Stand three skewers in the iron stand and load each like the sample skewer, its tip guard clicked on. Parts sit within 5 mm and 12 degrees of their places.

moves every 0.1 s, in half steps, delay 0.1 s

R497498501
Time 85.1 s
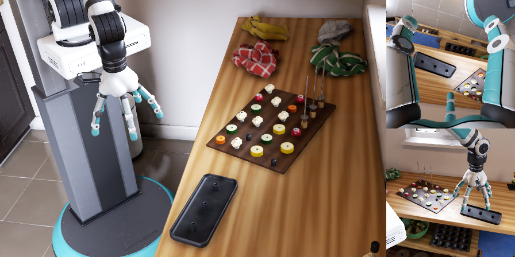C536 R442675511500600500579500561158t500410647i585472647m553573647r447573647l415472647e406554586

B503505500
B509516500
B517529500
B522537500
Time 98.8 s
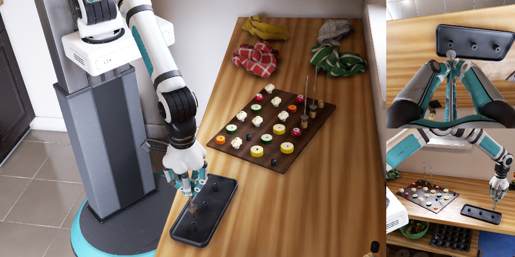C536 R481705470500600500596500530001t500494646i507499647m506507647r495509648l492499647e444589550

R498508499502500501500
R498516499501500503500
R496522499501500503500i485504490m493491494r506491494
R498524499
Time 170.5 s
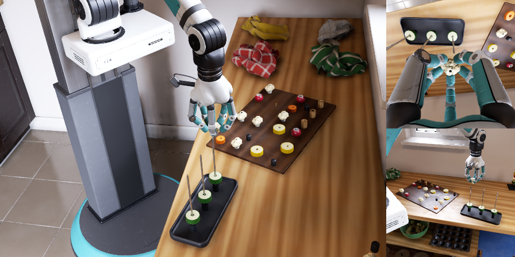C536 R496680498500600500597500523029t500477646i521493646m513518647r486518647l478493647e445568572

R445472405500504500500
R445476405
R446486408497502501500
R456510425
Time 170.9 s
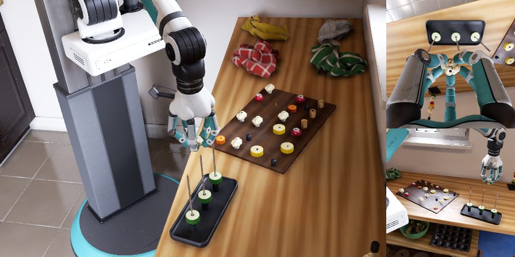C536 R485676478500600500598500520029t500477646i521493646m513518647r486518647l478493647e441575561

R469532447
R483536472500500500500
R491528490
R497514501
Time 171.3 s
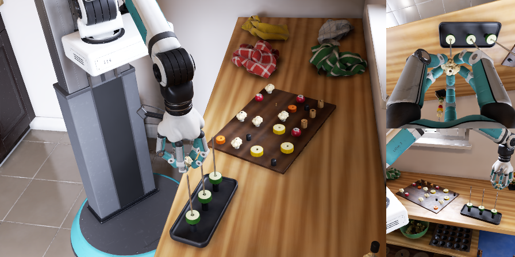C536 R481683470500600501598500520029t500477646i521493646m513518647r486518647l478493647e441581555

R499504502
R499498502
hold
R499498502
R499506502t500507497i490503495m491491494r507489494l510505495
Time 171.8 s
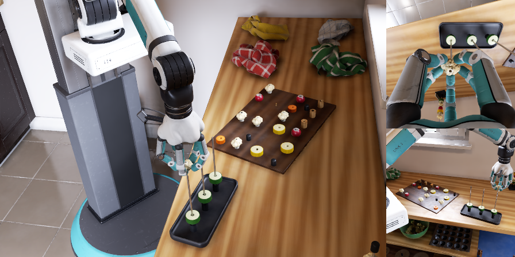C536 R481683470500600500598500520029t500477646i521493646m513518647r486518647l478493647e441581555

R500514504i491503496m492492495
R500522504r506490495
R499526504t500506497i491502496
R497540501l509505495
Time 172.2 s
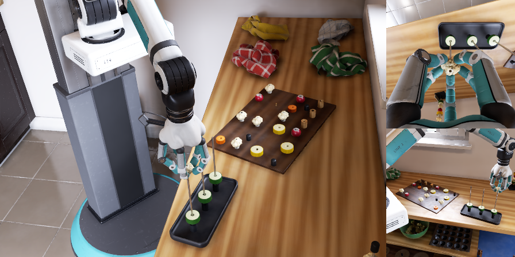C536 R481688470500600500598500520030t500477646i521493646m513518647r486518647l478493647e442582554

R497556501
R497570501
R497578501
R497576501
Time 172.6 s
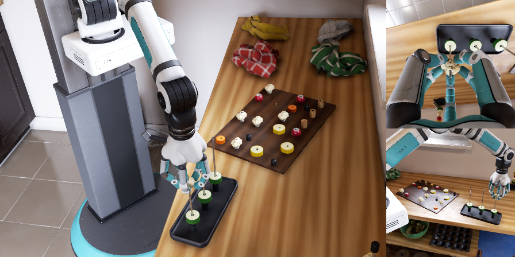C536 R481703470500600500598500520030t500477646i521493646m513518647r486518647l477493647e444589550

R499566502i492502496m493493496r506491495
R499546502
R499528502t500505498i494501497m495495497r505493496l507503497
R497512501t500502499i498500499m498498499r502498499l502501499
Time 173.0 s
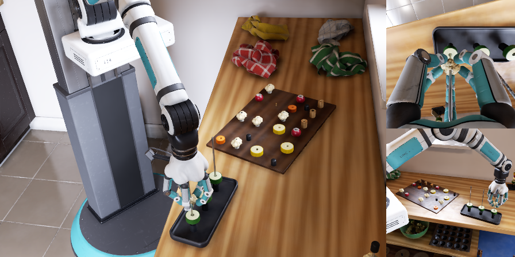C536 R481714470500600500598500520030t500477646i522493646m514518647r486519647l477492647e445594547

R497506501t500499500i501500500m500500499r499500500l499500500
Rm500501500r499500500
Rt500499500r499500500l499500500
Rt500499500i501499500m500501500r500501500
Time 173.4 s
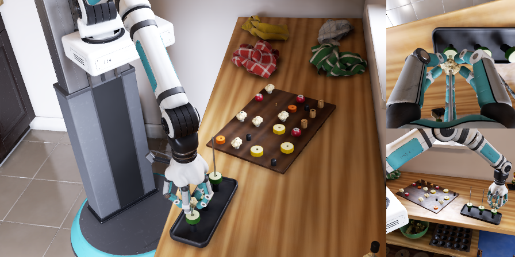C536 R481715470500600500598500520033t500475646i523493646m514520647r485520647l476492647e445595547

Rt500497500i503499500m502502500r498502500l497499500
Rt500494500i506498500m505506499r496506499l494498499
Rm504505499r497505499l495499499
R499498504l497499500
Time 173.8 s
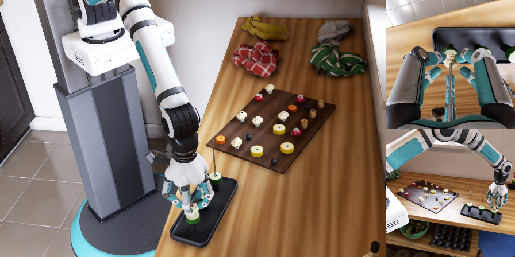C536 R481715470500600500598500520043t500470646i527491646m518524647r482524647l471491646e445595547

hold
hold
hold
R499486502
R499470502
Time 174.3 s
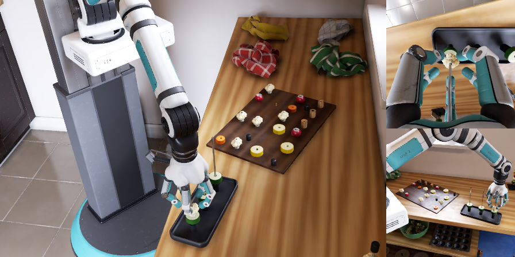C536 R481715470500600500598500520046t500469646i529491646m519525646r482525646l470490647e445594547

R497444501
R497420501
R497400501500498500500
R499392502500496500500
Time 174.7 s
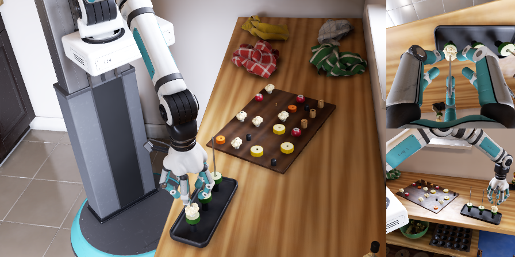C536 R481701470500600500598500520046t500469646i529491646m519525646r482525646l470490647e443586552

R502392507500494500500
R505400519500494500500
R515424544500492500500
R522450569502492501500
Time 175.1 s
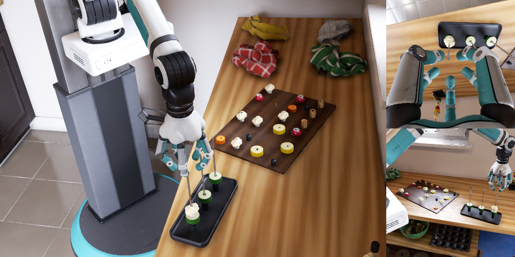C536 R482679473500600499597500524046t500469646i529491646m519525646r482525646l470490647e441576560

R530482589502492501500
R534504599500490500500
R535520602500490500500
R533528601500490500500
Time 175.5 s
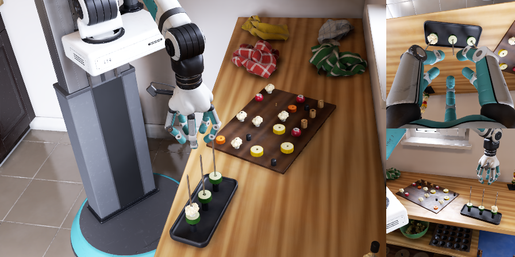C536 R489677492500600499595500531046t500469646i529491646m519525646r482525646l470490647e442567572

R533532601503490499500
R533530601503490499500
R534530599500490500500
R534530599500490500500
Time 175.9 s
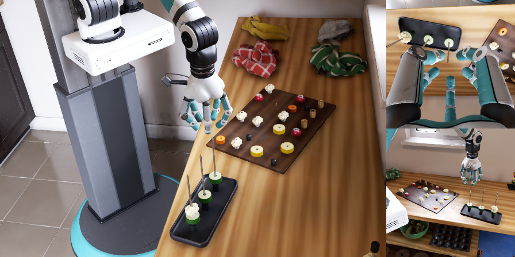C536 R497684514500600500592500538046t500469646i529491646m519525646r482525646l470490647e444563580

R533530601501490498500
R533530601501490498500
R533530601501490498500
R534530599503492499500
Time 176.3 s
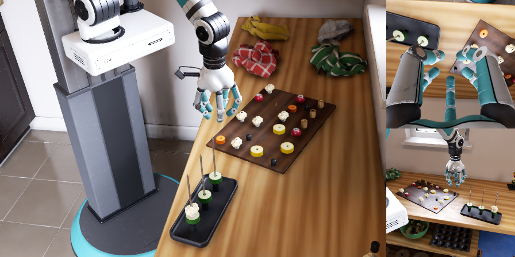C536 R505691536500600499589500545046t500469646i529491646m519525646r482525646l470490647e447561588

R532530599502492501500
R532530599500490500500
R532530599501490498500
R532530599501490498500
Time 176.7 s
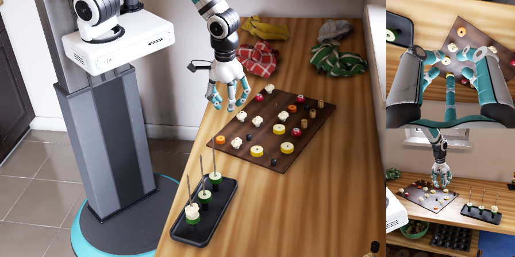C536 R512698558500600499586501551046t500469646i529491646m519525646r482525646l470490647e453561595

R532534599501490498500
R533540597503492499500
R528554588502494501500
R526566577500496500500
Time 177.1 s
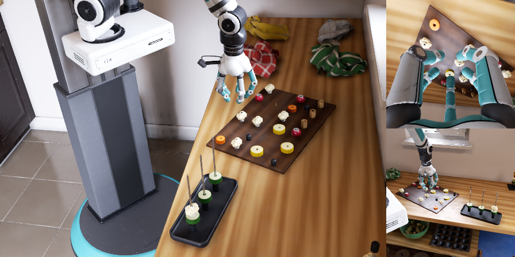C536 R520708581500600499582501557046t500469646i529491646m519525646r482525646l470490647e461565601

R517574556501498498500
R510574536
R504556517
R500534506
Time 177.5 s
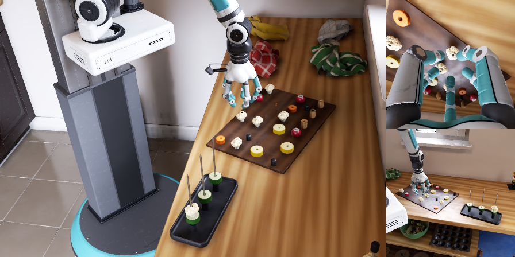C536 R523723590500600500582501558046t500469646i529491646m519525646r482525646l470490647e472573603

R497514501
hold
hold
hold
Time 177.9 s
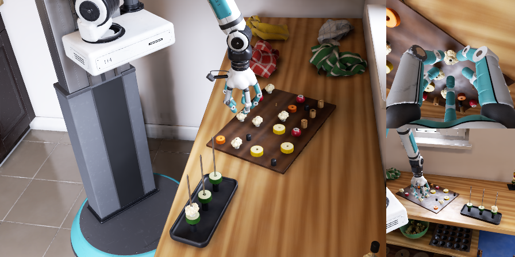C536 R523726590500600500582500558046t500469646i529491646m519525646r482525646l470490647e474574602

hold
hold
R496498499
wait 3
R497504501500498500500
R496514500
